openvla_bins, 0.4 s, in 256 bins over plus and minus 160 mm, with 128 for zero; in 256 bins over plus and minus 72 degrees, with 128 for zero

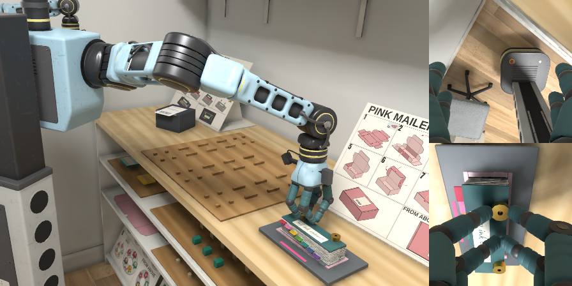R 212 162 909, 0 96 30, 83 -17 53, 14, tips 19 -15 130, 19 15 131, -19 6 127, -19 -6 127. L -511 -269 1469, -4 93 36, 92 17 -35, 112, tips 19 66 131, 19 -66 131, -19 -66 131, -19 66 131. Base. Camera 538, 4 -93 -36

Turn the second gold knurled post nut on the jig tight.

127 128 127 128 136 131 0 128 128 128 128 128 128 128 128 128 128 128 128 128 128 128 128 128 128 255 128 128 128 128 128 128 128 128 128 128 128 128 128 128 128
